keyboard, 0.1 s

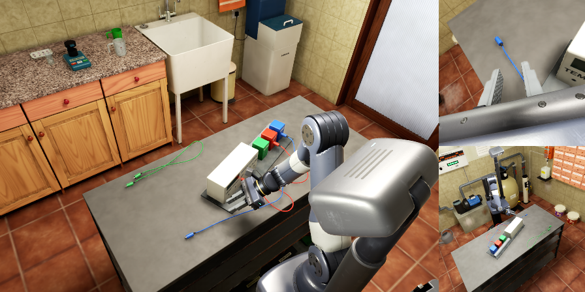R 66 970 708, -79 60 -16, -19 1 98, 31. Base. Camera 1929, 2 69 73, 100 -2 0

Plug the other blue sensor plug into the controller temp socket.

> a19 f4 s15 q2
